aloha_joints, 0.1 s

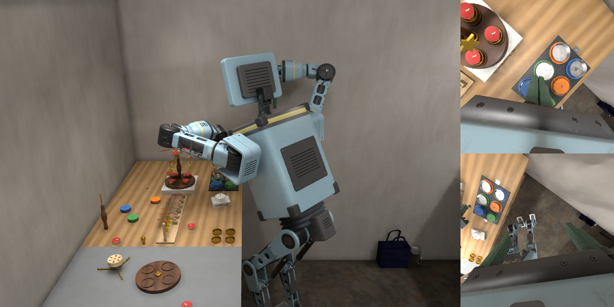R joints 25 138 36 117 144 -89 44, 342 -265 1187, 0 0 -100, 0 -100 0, 110. L joints 132 30 -103 129 75 -76 86, 427 75 932, 34 -8 -94, -26 -97 -1, 1. Torso joints 392. Base. Camera -1080 1307 1779, 69 -62 -38, -68 -74 -3
[2.307, 0.530, -1.805, 2.253, 1.303, -1.325, 1.507, 0.01, 0.429, 2.400, 0.623, 2.037, 2.521, -1.548, 0.759, 1.00, 0.392, 0.000, 0.000, 0.000]

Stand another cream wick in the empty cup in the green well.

[2.240, 0.445, -1.829, 2.170, 1.229, -1.305, 1.537, 0.00, 0.430, 2.399, 0.623, 2.038, 2.522, -1.548, 0.760, 1.00, 0.392, 0.000, 0.000, 0.000]
